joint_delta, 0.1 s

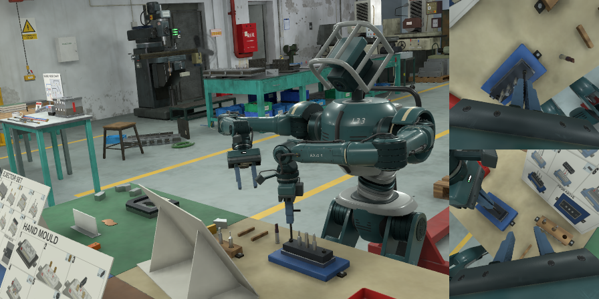R joints 90 72 -83 130 -91 58 10, 420 -174 210, 39 48 -79, 76 -64 -1, 40. L joints 94 17 -94 96 94 -87 22, 428 9 134, 0 0 -100, -84 -54 0, 5. Torso joints 383. Base. Camera 1513 945 703, -65 -72 -23, -73 68 -9

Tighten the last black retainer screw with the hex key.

L503499496499504503772495
